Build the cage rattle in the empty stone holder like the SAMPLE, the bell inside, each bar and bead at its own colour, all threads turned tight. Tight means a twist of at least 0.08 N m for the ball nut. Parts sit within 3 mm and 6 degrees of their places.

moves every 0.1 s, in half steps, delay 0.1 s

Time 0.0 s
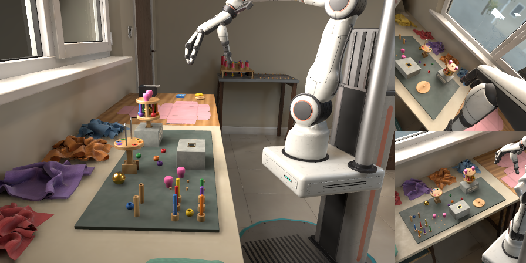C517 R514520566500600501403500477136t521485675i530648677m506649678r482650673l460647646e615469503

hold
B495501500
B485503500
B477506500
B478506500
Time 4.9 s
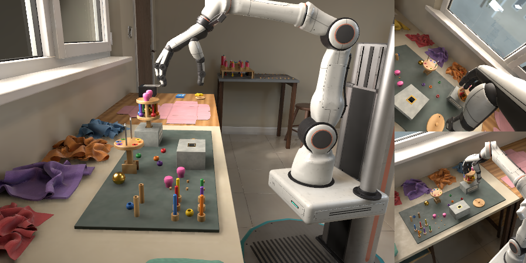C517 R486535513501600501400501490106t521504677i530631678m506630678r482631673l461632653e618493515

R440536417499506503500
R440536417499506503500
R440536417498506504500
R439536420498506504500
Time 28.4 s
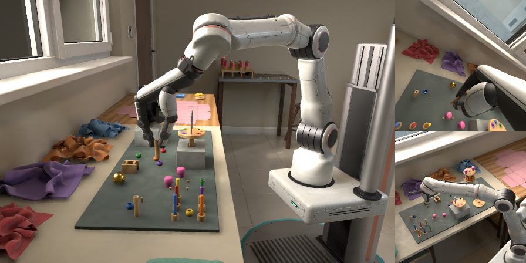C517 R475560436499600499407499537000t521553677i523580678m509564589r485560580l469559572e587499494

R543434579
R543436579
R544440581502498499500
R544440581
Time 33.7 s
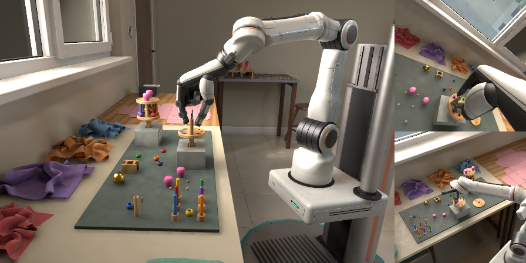C517 R497558474492600503407491536007t522547677i522587679m510563593r486559583l469557575e621493521

Rm499500508r500500503l501499506
Rm499500507
Rm500500503r500500503
Rr500500503l501500501
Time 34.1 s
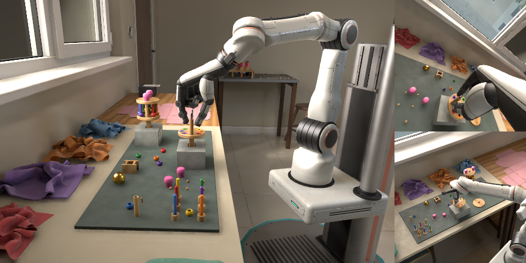C517 R497558474492600503407491536007t522547677i522588679m509562604r486558589l469555583e621493521

R500496500m500500501r500500503
R500478500r500500503
R499456498
R493446486
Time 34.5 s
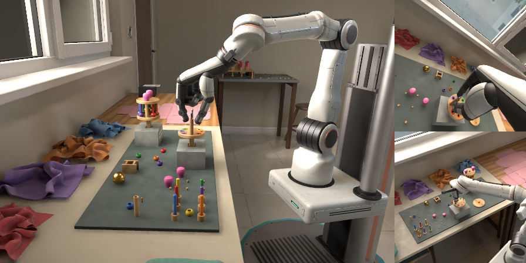C517 R497555474492600503407491536007t522547677i522588679m509562606r486557593l470555584e621493521

R484452465499500498500
R472478440
R463504419501500497500
R459522410499502496500
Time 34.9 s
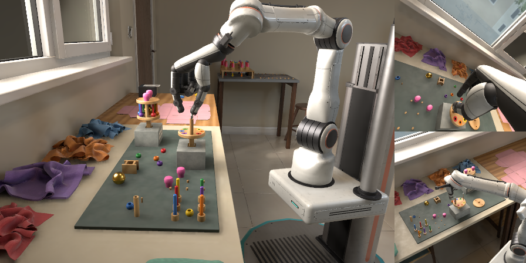C517 R492547464493600503407492536007t522547677i522588679m509562606r486558594l470555584e615493517

R457528406
R456530409497500499500
R457530411497500499500
R460530411496500498500
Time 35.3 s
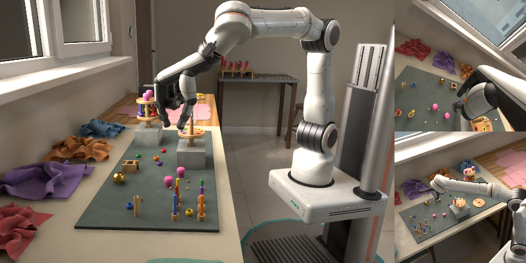C517 R483553444495600503407494537007t522547677i522588679m509562606r486558594l470555584e599494504

R460532411
R459534414497500499500
R459536414497500499500
R461538416496500498500
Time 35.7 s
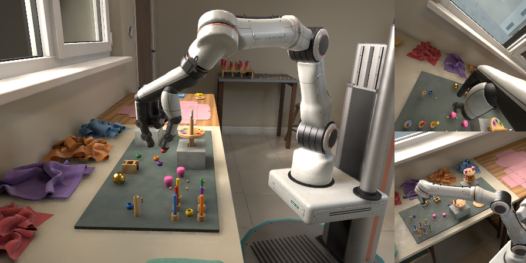C517 R475561424498600503407497537007t522547677i522588679m509562606r486558594l470555584e585501489

R462538417
R464542425497500499500
R471544435497500499500
R482542462
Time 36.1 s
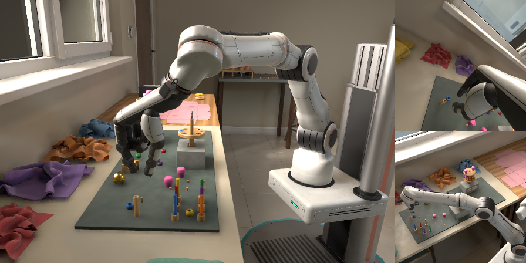C517 R467570407500600502407499538007t522547677i522588679m509562606r486558594l470555584e573514474

R493536486
R499518498
R501504502
hold
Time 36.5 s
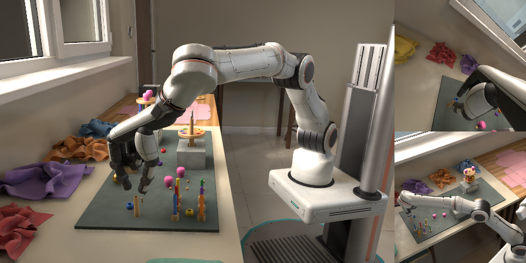C517 R465577403499600501407499538007t522547677i522588679m509562606r486558594l470555584e569519469

hold
R499498503
hold
R501506502
R502524503499500498500
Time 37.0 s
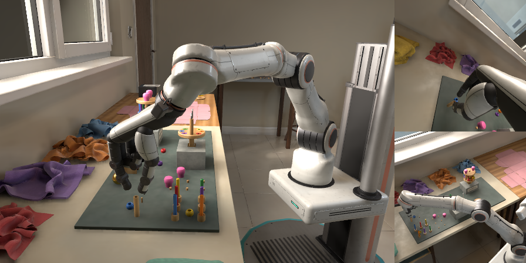C517 R465577403499600501407499538007t522547677i522588679m509562606r486558594l470555584e569519470

R502536503
R499534503
R501522502
R502510503
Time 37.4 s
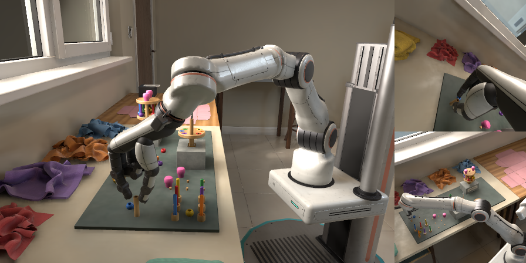C517 R465583403500600501407500538007t522547677i522588679m509562606r486558594l470555584e569519470

hold
hold
R501498502t500505500i501493500
hold
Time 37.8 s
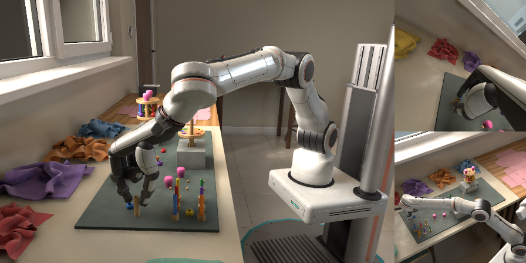C517 R465585403500600501407500538007t522547677i522588679m509562606r486558594l470555584e569518470

Rt500505500i501493500
Rt500505500i501493500
Rt500502499i501496498
Rt500507497i501492496m500500497r500500497l500501498
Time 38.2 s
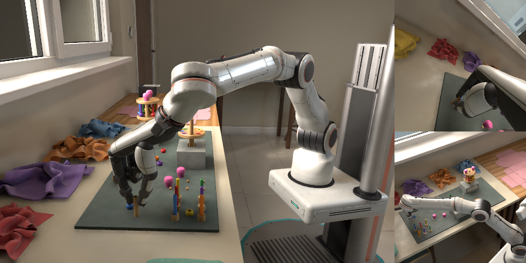C517 R465585403500600501407500538000t522551677i523581680m509562606r486558594l470555584e569519470

Rt501511496i502489495m500499495r500500496l501500496
Rt501512496r500500496l501501496
Rm500500495r500500496l501501496
Rm500500495r500500496l501501496
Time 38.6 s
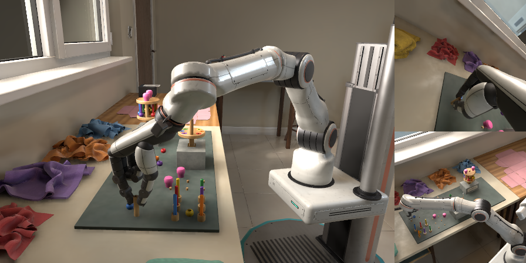C517 R465585403500600501407500538000t521552676i524579678m509561601r486557590l470556581e569519470

Rt501510497m500500496r500501496
Rm500500496r500501496l500501497
Rt502510497m500500496r500501496l500501497
Rm500500496r499501496l500501497
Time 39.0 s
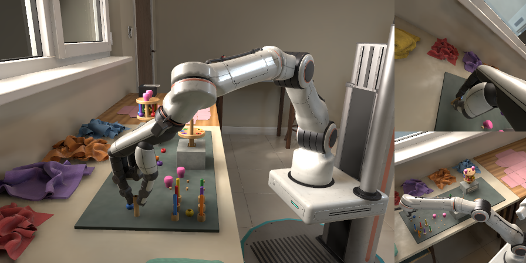C517 R465585403500600501407500538000t521552676i524579678m509562596r486558585l470557576e569519470

Rm500501496r499501497
Rr499502498l500501498
R502496503i501490497m500502498r500502498
hold
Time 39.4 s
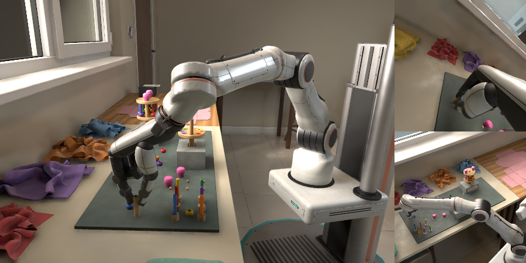C517 R465585403500600501407500538000t522552676i524579678m509563591r486559581l469558573e569519470

hold
R501498502
R501494502
R502476503
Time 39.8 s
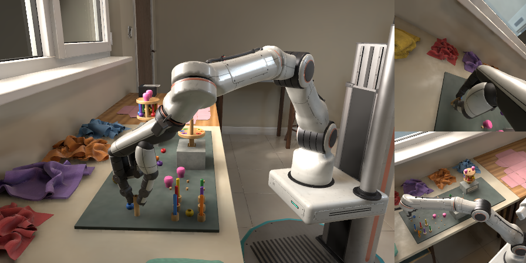C517 R465585403500600501407500538000t522552676i523580678m509564590r486560580l469559572e570518470

R506454508
R513440530
R522438558
R528438578
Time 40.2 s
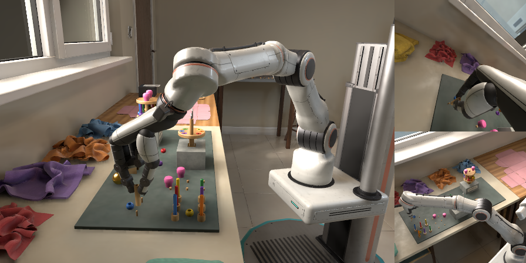C517 R466577406500600501407500538000t522552676i523580678m509564590r486560580l469559572e571516472

R531440585
R534444590
R534446590
R535446592
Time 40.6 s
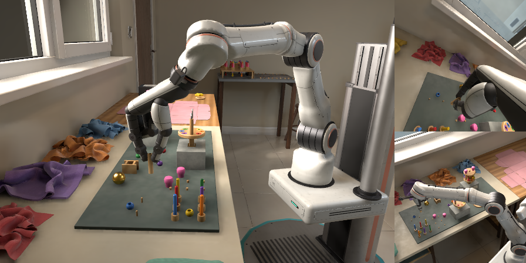C517 R472564423500600500407500538000t522552676i523580678m509564590r486560580l469559572e581504486

R534448590502500499500
R535450592
R533450593
R534450595
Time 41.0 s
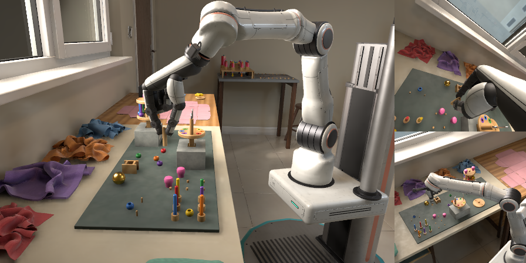C517 R479553443499600500407500537000t522552676i523580678m509564590r486560580l469559572e593496500

R536452594
R534454595502498499500
R534456595
R534456595
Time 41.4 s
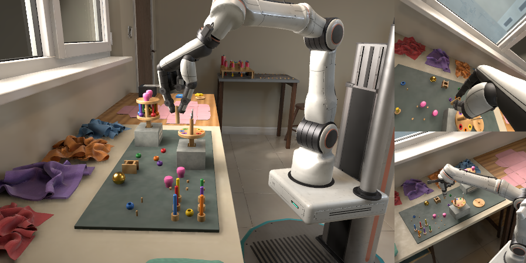C517 R487543463499600500407500537000t522552676i523580678m509564590r486560580l469559572e606493511

R536458596
R533466589
R531476583
R519500554
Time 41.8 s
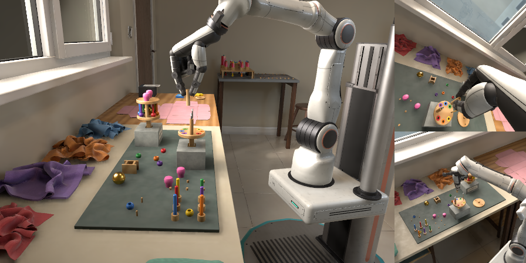C517 R494535483499600500407500537000t522552676i523580678m509564590r486560580l469559572e619493519

R509520528
R501520509
hold
R501500502
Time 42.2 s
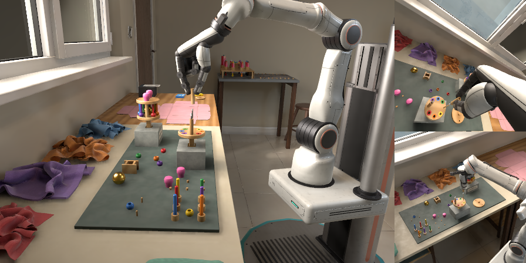C517 R496537491500600500407500537000t522552676i523580678m509564590r486560580l469559572e624494520

hold
hold
R502504499502500503500
R503510498504500507500
R503514498
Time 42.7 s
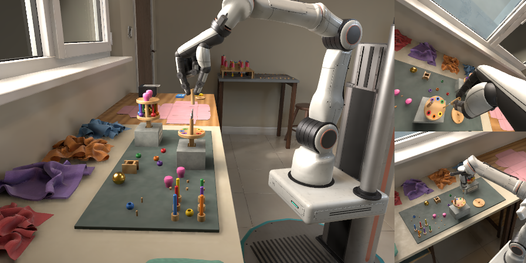C517 R496538491499600501407499537000t522552676i523580678m509564590r486560580l469559572e624494520

R502514499502500503500
R501514502
R501512502
R500508500t503510497m500500499r499501499
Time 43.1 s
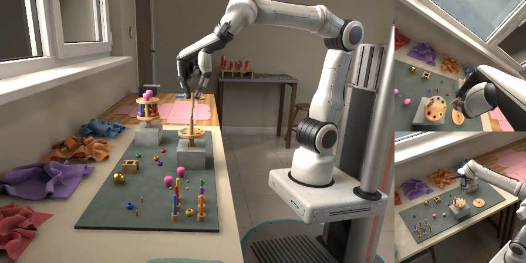C517 R497541490496600503407495537000t522552676i523580678m509564590r486560580l469559572e626494521

hold
R501500502
hold
R501502502
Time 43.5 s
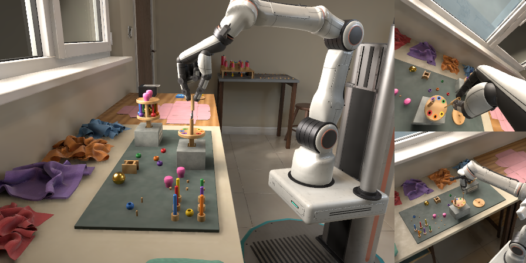C517 R497542490496600503407495537000t523552676i523579678m509564589r485561579l469559572e626494522

R500516500
R500532500
R501542502
R501544502
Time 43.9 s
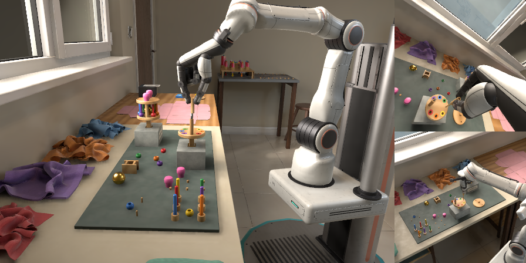C517 R497546490496600503407496537000t523552676i523579678m509564589r485561579l469559572e626494522

R501542502
R499536503
R499526503
R500518500
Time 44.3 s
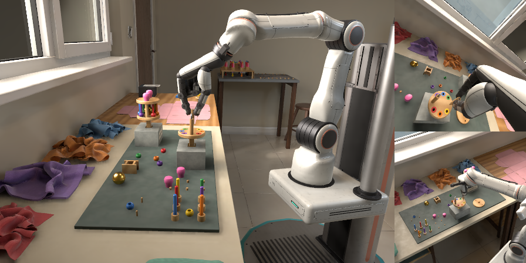C517 R497555490496600503407496537000t523552676i523579678m509564589r485561579l469559572e627494522

hold
R501502502
hold
hold
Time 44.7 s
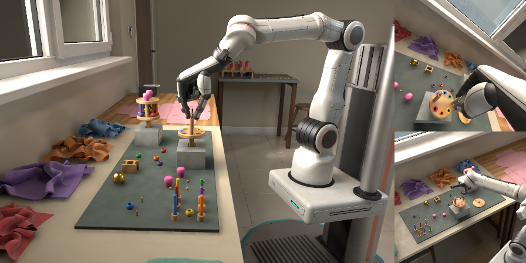C517 R497557490496600503407495537000t523552676i523579678m509564589r485561579l469559572e627494522

hold
Rt500510497i501489496
R500500500
hold
R500500500
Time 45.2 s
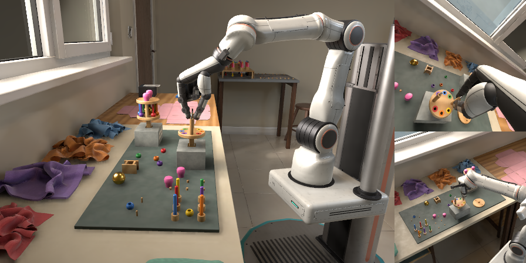C517 R497557490496600503407495537000t522552676i523579678m509564589r485561579l469559572e627494522

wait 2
Rt501505499i501495499
Rt500501500i500499500l500500501
Rt500499500i500501500l500500501
Rt500499500i500501500l501500500
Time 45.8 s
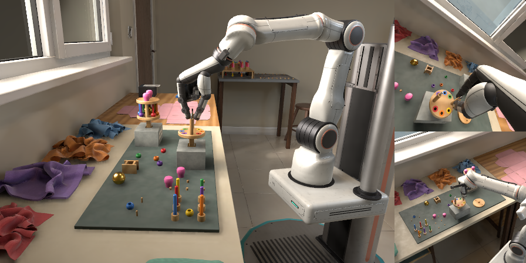C517 R497557490496600503407495537000t522551677i523580679m509564589r485561579l469559572e627494522

Rt500498499i500502499l501500500
Rt500497499i499503499
Rt500496500i499504500
Rt500498500i499504500m500498504r500498503l501498503
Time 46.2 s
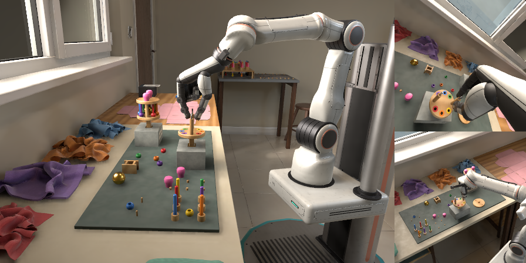C517 R497557490496600503407495537004t522548676i522583678m509564589r485561579l469559572e627494522

Rm500499506r500499505l501496504
Rt500500501i500502500m500497507r501496506l501498507
Rm500499509r500498508l501499505
Rm500500506r500500506
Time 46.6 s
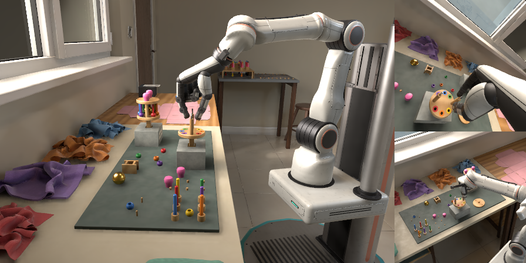C517 R497557490496600503407495537006t522547676i522587678m509561596r486557586l469556578e627494522

Rm500501506r500500506l501500502
R500488500r500500503l501500502
R500466500m499500503r500500503l500500503
R502446492500496500500t500502499m499500502l500500503
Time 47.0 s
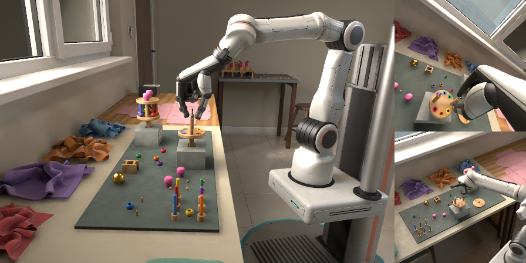C517 R497556490496600503407495536006t522547677i522587678m509561603r486557592l470555582e627494522

R502436474499490498500t500506498i500496499m500501500r500500499l501500501
R505450446499484498500t500501500i499500500m500501501r500499500l501500501
R505480417499478498500t500503499i500497499m500500499r500500499l501500500
R507506399499474498500t500506498i501494498m500500496r500500496l500501497
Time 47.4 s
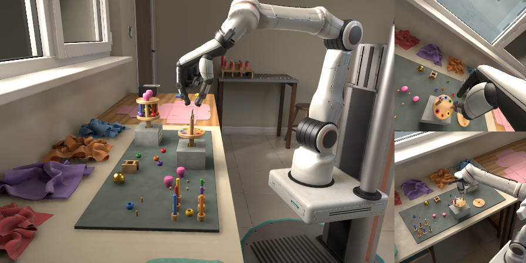C517 R497544482496600503404496528003t522550676i522585678m509562605r486557593l470555584e625494522

R507518395499472498500t501509497i502491497l501501496
R508524396499474498500i501494498m500500495r500500496l501501496
R507528395497472499500m500500496r500500496l501501497
R506530397496472498500m500500496r500501496l500501497
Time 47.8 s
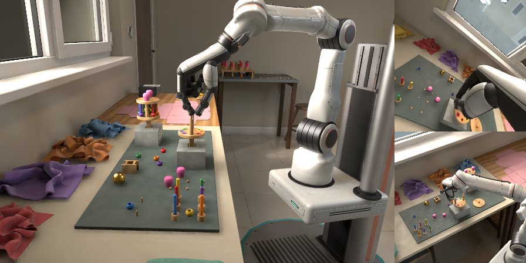C517 R499548459497600503400497509000t522558673i524577675m509562599r486557588l470557579e619493520

R507530399496472498500t500501500m500500496r500501496l500501497
R507534399496472498500m500500496r500501496l500501497
R507536399496474498500t499491503i498507503m500500504r500499503l500499503
R507540402496474498500t499490503
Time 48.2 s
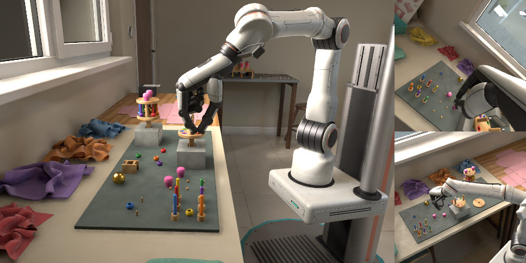C517 R501555437499600502401499488000t522557674i524577675m509562594r486558584l470558575e612493515

R507542402497472499500i499506502
R505542407496474501500m500500503r500500503l500500502
R507548413494474499500m500500503r500500503l500500502
R505548439497480499500m500500503r500500503l500500502
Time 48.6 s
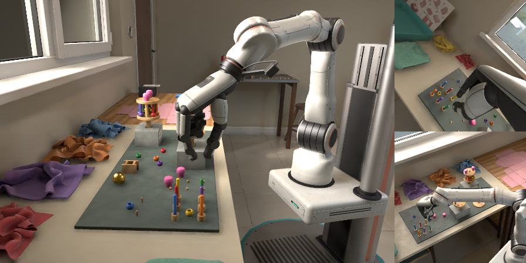C517 R502564416499600502405500469004t521548676i522585678m509562601r486557589l469557580e604494507

R503544469497488499500m499500503r499500503l500500502
R501532490m499500503r499500503l501500502
R500516500r500500502
Rm500500501l501499501
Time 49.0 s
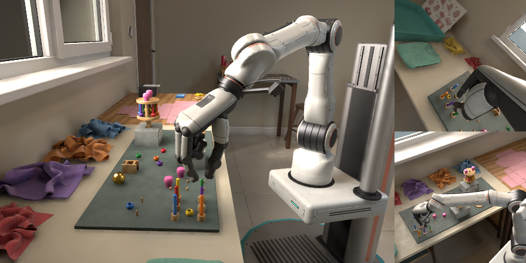C517 R503573409500600501408500461004t521548677i522585678m509562605r486557593l469557583e600495502

Rl500499501
Rl500499501
R501508504
R501524504498500501500
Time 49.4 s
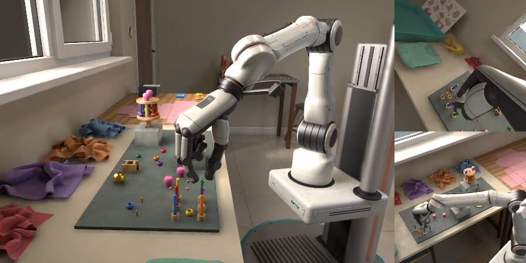C517 R503573409500600501408500462004t521548677i522585678m509562605r486557594l469555584e601495502

R501534504
R499534503
R499524503
R501512502
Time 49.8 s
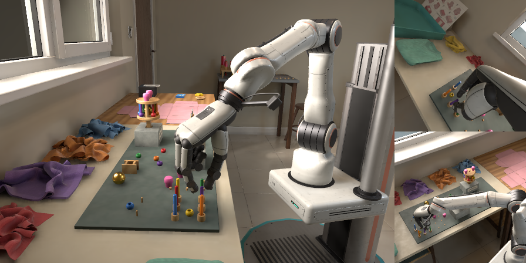C517 R503580409500600500408500461004t521548677i522585678m509562605r486557594l469555584e600495502

hold
hold
Rt500505500i500496500
hold
Rt500505500i500496500
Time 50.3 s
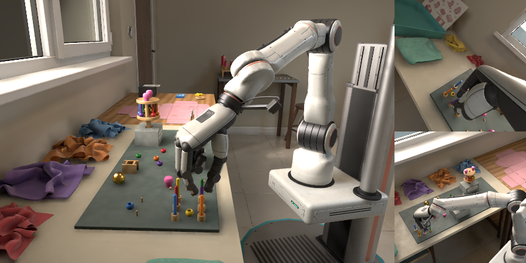C517 R503581409499600500408500462003t521549677i522584678m509562605r486557594l469555584e600495502

Rt500504500i501496500
Rt500504500i501496500
Rt500501499i500499499
Rt500505498i500495498m500500498r500501498l501501499
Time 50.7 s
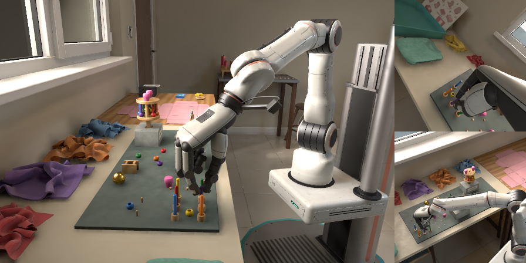C517 R503581409499600500408499462000t521554677i523580679m509562605r486557594l469555584e600495502

Rt501510497i501491497m500500495r500500496l501501496
Rt501511497i502490497r500500496
Rm500500495r500500496l501501496
Ri502490497m500500496r500500496l501501497
